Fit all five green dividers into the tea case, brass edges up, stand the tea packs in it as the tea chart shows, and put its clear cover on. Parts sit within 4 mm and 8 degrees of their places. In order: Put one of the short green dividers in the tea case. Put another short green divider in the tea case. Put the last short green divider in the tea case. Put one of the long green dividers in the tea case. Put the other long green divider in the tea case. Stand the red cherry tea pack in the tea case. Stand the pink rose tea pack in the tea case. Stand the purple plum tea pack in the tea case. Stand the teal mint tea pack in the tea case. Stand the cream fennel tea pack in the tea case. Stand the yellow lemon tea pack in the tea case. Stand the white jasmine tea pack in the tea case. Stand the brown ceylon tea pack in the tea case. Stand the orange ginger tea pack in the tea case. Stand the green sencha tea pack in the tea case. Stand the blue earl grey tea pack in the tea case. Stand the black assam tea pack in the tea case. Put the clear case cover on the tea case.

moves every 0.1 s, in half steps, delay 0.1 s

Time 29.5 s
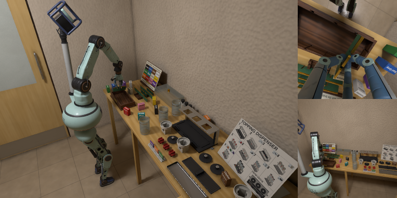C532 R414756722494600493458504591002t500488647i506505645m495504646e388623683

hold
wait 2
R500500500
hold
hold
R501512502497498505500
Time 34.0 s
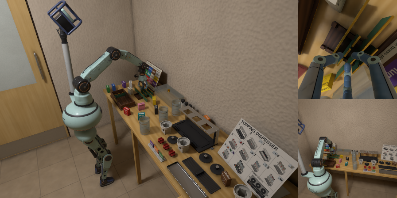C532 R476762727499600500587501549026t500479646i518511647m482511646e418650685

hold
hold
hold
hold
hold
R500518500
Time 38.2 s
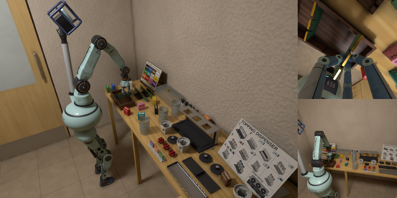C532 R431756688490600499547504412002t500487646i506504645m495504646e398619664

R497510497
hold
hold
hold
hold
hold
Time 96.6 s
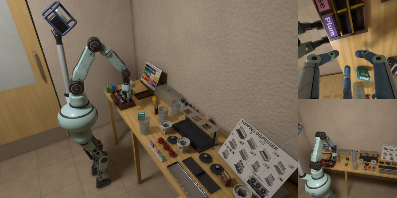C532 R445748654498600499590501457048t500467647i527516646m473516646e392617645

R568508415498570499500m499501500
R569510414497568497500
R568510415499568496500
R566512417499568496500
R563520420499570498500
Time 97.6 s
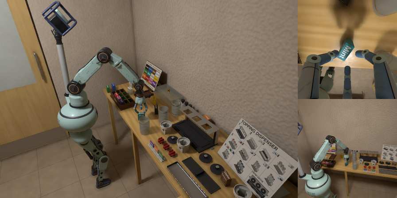C532 R473759619499600500497500400049t500467647i527516646m472517646e413634628

R500500500499500498500
R500500500
hold
hold
hold
R496520501t500495500i506503500m495502500
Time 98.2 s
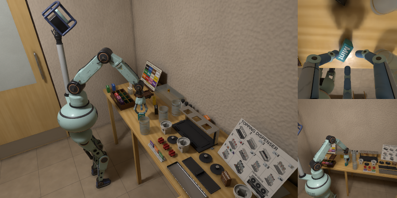C532 R473759619500600500497500400049t500467647i527516646m472517646e413633628

R492540502
R494546502
R498538501
R500524500
hold
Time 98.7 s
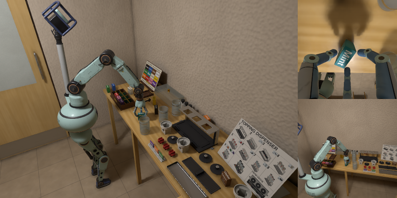C532 R472768619500600500497500400060t500462647i533519646m467519646e417638628

hold
hold
Rt500505500i496498500m504498500
R500502500
Rt500505500m504498500
R500504500t500505500i496498500m504498500
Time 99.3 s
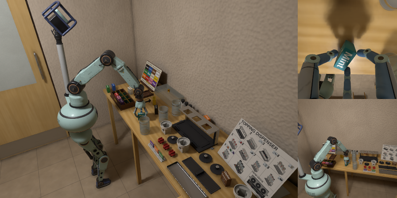C532 R472769619500600500497500400054t500466647i531518646m470517646e417638628

Rt500505500m504498500
R500502500t500505500i496498500m504498500
Rt500505500i496498500m504498500
R500502500t500500499m499500500
R500500500t500499499i496497500m499500500
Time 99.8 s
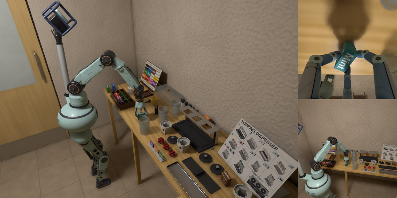C532 R471769619500600500497500400042t500472647i526516646m475515647e417639628

R500494500
R500474500i496497500
R499452502500496500500t500503499i498498499m503498499
R490438515499476502500t500507498i495496497m507495497
R481432535499454502500t500510497i491494496m511493496
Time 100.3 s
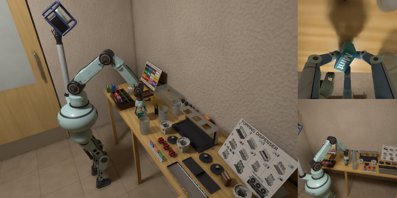C532 R471762620500600500501500400041t500471646i522514646m475515646e413633629

R469434559499446502500m509494497
R456438579499444504500t500510497i493493497m505495498
R449446591499446504500i496493498m502495499
R446454598502446506500i497493498
R444464599502446506500
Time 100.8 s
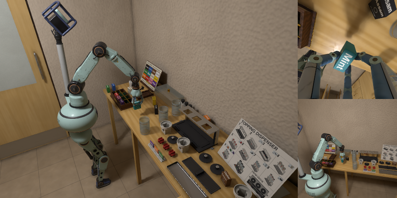C532 R461746639498600498549499413033t500472646i518513645m481513645e399621639

R442474597502446506500t500509497i498492498m501494499
R441486600502444506500
R441494602502442506500
R442496604502444506500
R444496605504446505500i498491498m500494499
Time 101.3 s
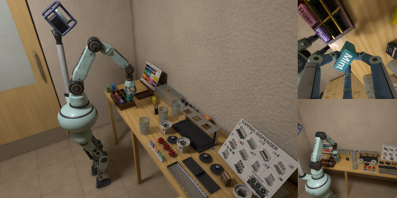C532 R445741666495600496586502449033t500472646i518513645m481513645e389616650

R442496605504446505500
R444496605504448507500
R444498605504446507500
R445502607504444507500i499492498m499494500
R447508602504442507500
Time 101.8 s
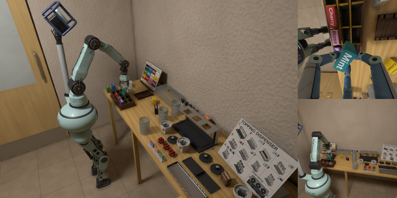C532 R430740695493600495600507498033t500471646i519512645m480512645e384617662

R452518594506442507500
R464528570506448507500
R478534541504458505500
R491524519503476503500
hold
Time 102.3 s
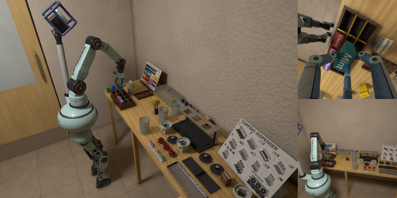C532 R420746713490599493589512543034t500471646i519512645m480512645e384622672

hold
hold
hold
hold
hold
R498514501499498496500
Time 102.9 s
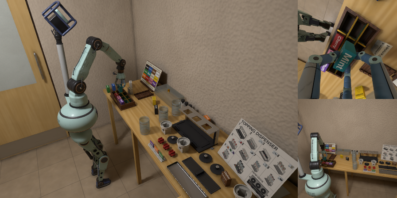C532 R420746714490599494589511544034t500471646i519512645m480512645e384622672

R499526502498496494500
R499536502499498496500
R501544502499498496500
R500548500
R498546499
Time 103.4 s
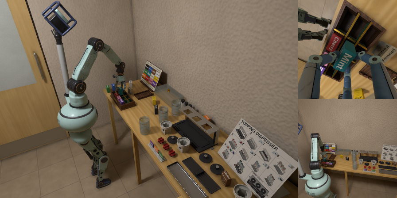C532 R420755714494600493588509546034t500471646i519512645m480512645e386625676

R498546499
R500544500
R500536500
R500526500
R500514500
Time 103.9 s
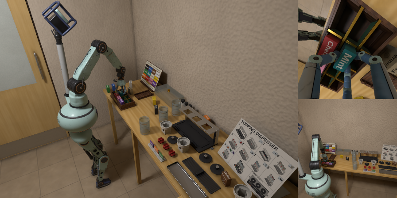C532 R420766714494600493588509546034t500471646i519512645m480512645e390632681

Rt500511496i500493499m499494499
hold
hold
Rt500506498i500497500m499497500
R500504500t500501500i500500501m500500501
R502504499t500498500i502501500m498501500
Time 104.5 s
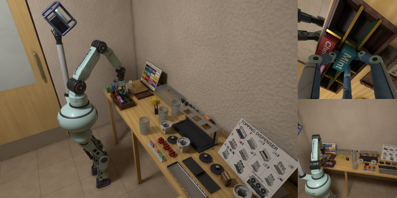C532 R420767714494600493588508546034t500469647i518511644m480511645e391632681

R502500499t500497500i504502500m496502500
R502480499
R502454501501496502500
R503438503502470501500
R506438507505440503500t500501500i503502501m497502501
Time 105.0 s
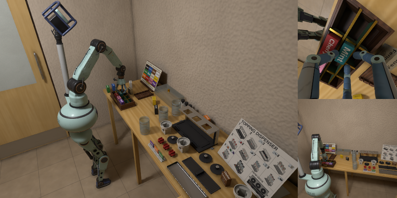C532 R421760714494600493586509549041t500466647i522513644m476513645e389630679

R513446515505420505500i504502502m497502501
R519456524505414505500i505503502m497502501
R523466529505412505500m498502501
R524474533507408502500
R522482533507408502500i502501500m499501500
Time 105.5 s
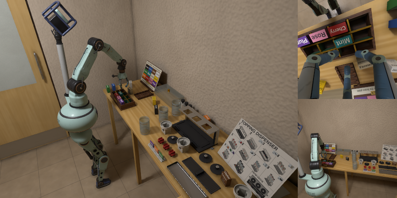C532 R425748720495600495527506596047t500467647i527516646m473516646e386625676

R520488534505410503500
R520494534505410503500
R518496534507408502500
R515500533506408500500
R513504532504408501500
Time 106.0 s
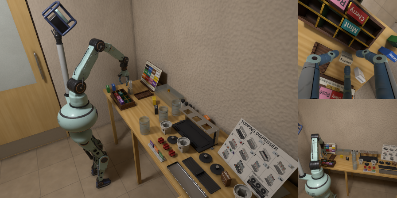C532 R431745729497600497445501583049t500467647i528517646m472516646e387628679

R514508529504408501500
R516514527504408501500
R515518525504410499500
R514526521504408499500
R513534515504410499500
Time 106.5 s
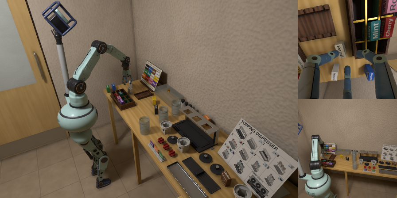C532 R435750737499600498400499504049t500467647i528517646m472516646e391635685

R513542511504412499500
R508542506504426499500
R503536503504444499500
R501520502502470499500
R500506500
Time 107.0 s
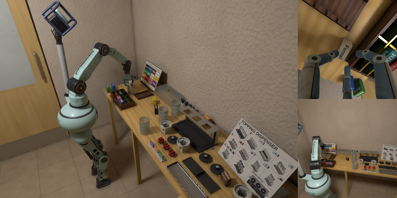C532 R437759739500600500415500448049t500467647i528517646m472516646e394640688

hold
hold
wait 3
R503520503t500495499i505502500m495503500
R504538507
R504544507t500496500
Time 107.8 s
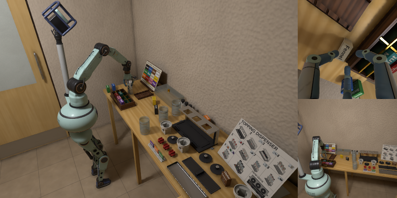C532 R437760739500600500415500447051t500466647i529517646m471517646e394641688

R501534504
R500520500
hold
hold
hold
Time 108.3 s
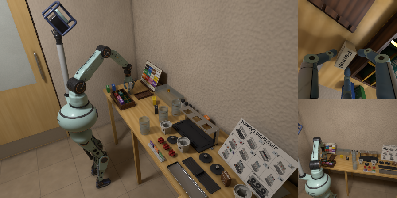C532 R438768740500600500415500447060t500462647i533519646m467519646e396646691

R500502500t500505500i496498500m504497500
hold
R500502500t500505500i496498500
R500502500t500505500i496498500m504498500
R500504500t500505500i496498500m504498500
Rt500505500i496498500m504498500
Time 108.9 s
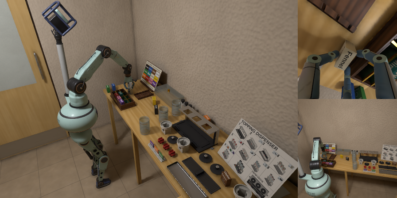C532 R438769740500600500415500447046t500470647i527516646m473516646e396647691

R500502500t500505500i496498500m504498500
Rt500499500i496498500m499500500
Rt500499500i496497500m499500500
R500494500i496497500
R500474500t500503499i499499499m501499499
R500452500500504500500t500507498i496497498m506496498
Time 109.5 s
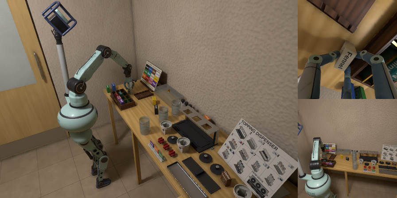C532 R438768740500600500415500448042t500470647i523514647m474515647e396645690

R501442498498526501500t500510497i493495497m510494497
R506440492498550501500t500510496i491493496m511493496
R513442488499566502500m507494497
R517446481497572503500t500511497i493493497
R522454475497574503500t500510497i496493498m502494499
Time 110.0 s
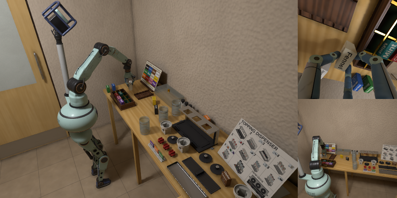C532 R440752738499600500401499484033t500472646i518513645m481514645e393637685

R525460470496576501500i496492498
R522466469496574501500
R518468466496576501500i497491497m502493498
R511472464496576501500
R504476462494574502500
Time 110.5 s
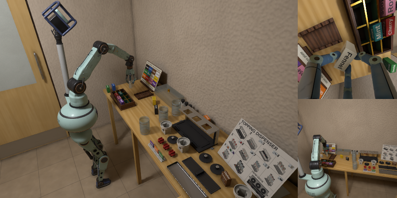C532 R445742729497600498415498553033t500472647i518513645m481513645e394632678

R497480459494574502500
R491482459494576500500i498492498m501493499
R484486459494576500500
R480488458494576500500
R475492455494576500500i494495497m506495497
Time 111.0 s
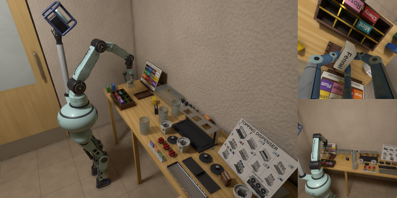C532 R442737718495600497470501595033t500472647i518512645m480512645e391626672

R473494454494576500500
R471498454494574500500
R471502456492574500500
R469506457492574500500
R472512458492574500500i496493498
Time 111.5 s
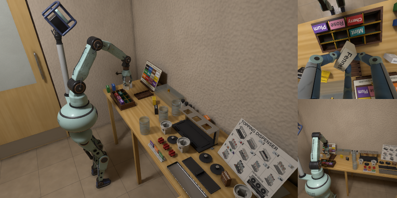C532 R435737706493600496539507592032t500472647i517513645m482513645e386619665

R475522461492574500500
R479532469492572500500
R484538480494560500500
R493538490494546500500i495494497
R499524496496526499500
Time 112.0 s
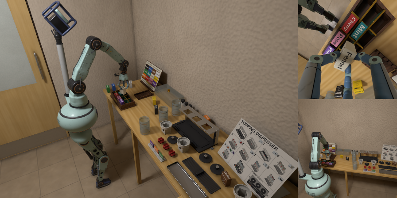C532 R429743698490599495583511554032t500472647i517513645m482513645e386619664

hold
hold
hold
hold
R500500500
hold
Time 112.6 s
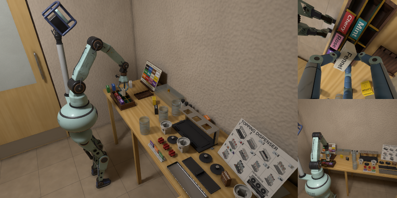C532 R429746697490599494589512544032t500472647i517513645m482513645e388620665

hold
R498512501499498498500
R498526501
R498538501499498498500
R500544500
R500546500
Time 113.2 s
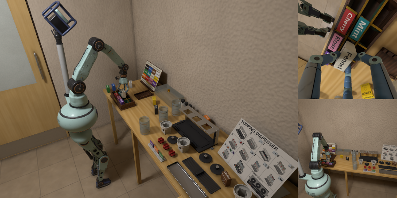C532 R428754697491599494588511546032t500472647i517513645m482513645e391624668

R500546500
R500546500
R498542499
R498534499
R500526500
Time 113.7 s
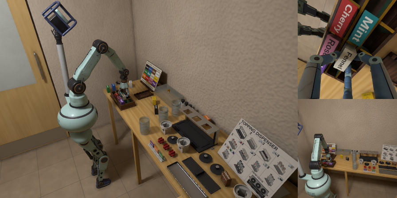C532 R428766697491599494588511546032t500472647i517513645m482513645e396630672

R500514500
Ri497494499
hold
R500504500
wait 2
Rt500505498i498497499m502497499
R502504499t500501500i499500500m501500500
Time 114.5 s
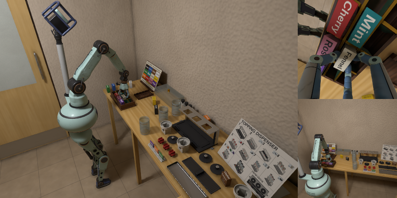C532 R428767697492599494588510546031t500472647i515512644m482513644e397631673

Rt500498500i502501500m498501500
R502500501t500497500i504503501m496503501
R502478501t500497500m495503501
R504454501i504502501
R517442495499504498500t500499500i502501500m498501500
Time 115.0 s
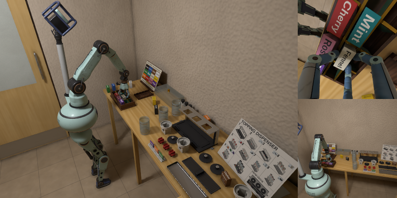C532 R429765698491599494588511546038t500467647i518514644m480514644e396630672

R539442491501510498500t500500499i505501501m497501501
R573446486501512498500t500501499i506501501m496501501
R603454482501512498500i506501502m495501502
R619466479501516496500i505501501
R625476480501518496500i503501501
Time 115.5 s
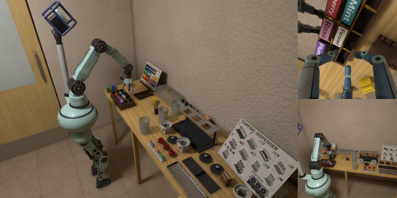C532 R444750695493600496592508539045t500467646i524515645m475516646e396626665

R628488481500520494500
R626500482502520493500m499500500
R625508480503516495500i501500500
R625516478501512496500
R622526476501510496500
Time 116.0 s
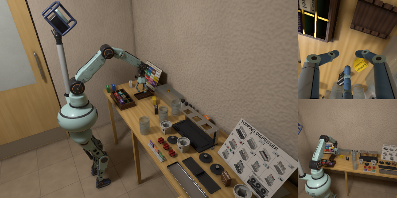C532 R481748688496600498598504521048t500467646i528516646m472516647e415644661

R612534477501512496500
R583544483502516493500
R551550490502518493500
R522534496503512495500
hold
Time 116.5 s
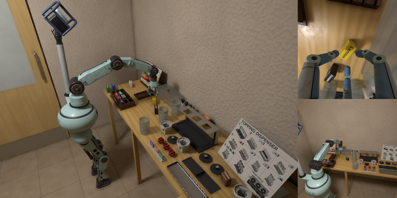C532 R503757683499600499600502509049t500467646i528516646m472516647e426663660

R501500502
R501500502499500498500
hold
hold
hold
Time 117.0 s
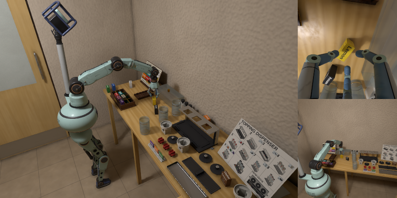C532 R504759683500600500600500507049t500467646i528516646m472516647e426663660

R501520498500510500500t500495500i505503500m495503500
R503540497500518500500
R503546497
R502538499500504500500t500498500
R500522500
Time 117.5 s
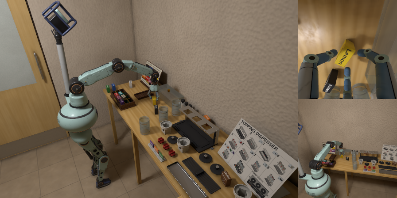C532 R504767683500600500600500499059t500462646i533519646m468519647e428668660

hold
hold
hold
Rt500505500i496498500m504497500
R500502500
R500504500i496498500m504497500
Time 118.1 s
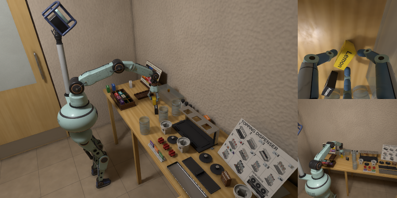C532 R504768683500600500600500499056t500464646i531518646m469518647e428669660

Rt500504500i496498500m504498500
R500502500t500504500i496498500m504498500
R500502500t500504500i496498500m504498500
Rt500504500i496498500m504498500
R500502500t500504500i497497500m504497500
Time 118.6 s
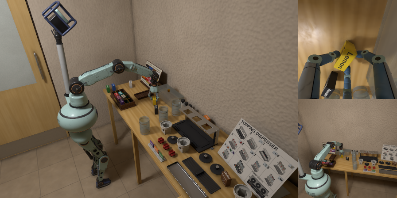C532 R504769683500600500600500499043t500470646i526515646m475515647e428669660

R500500500t500499500i496497500m501499500
R500494500m499500500
R500474500i496497500
R496452499i496497500
R483434499499494502500t500504499i497498499m505497499
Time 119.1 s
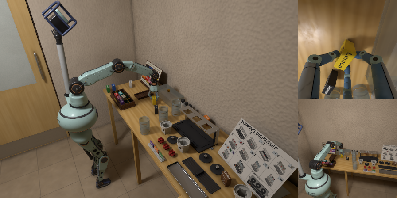C532 R504765683500600500600500499041t500469647i522513647m475514647e428668660

R465426500499486502500t500508498i494496497m509494497
R437426499499484504500t500511496i492494495m512493495
R414430497497482505500m508494496
R399440497498476507500t500511497i493492497m505495498
R391452497496472509500i495493498m503494499
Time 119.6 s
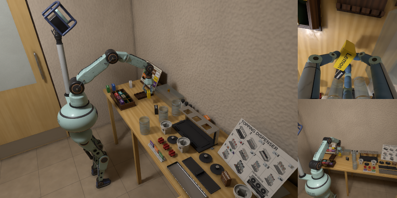C532 R489746682498600498599502513032t500471646i517512645m483513645e418647659

R385466497496474509500t500510498i496492498m503493499
R382480495498478509500
R381488496500482506500
R380494494500486506500t500510496i494494496m507495496
R386506494498488507500
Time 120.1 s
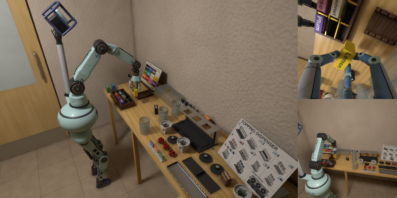C532 R454739681493600496594508534031t500471647i517511645m482512645e396623656

R397518496498486507500
R429530499500486506500m503494498
R458536499500488506500
R481526499i495494498m504494498
R496508499501498502500
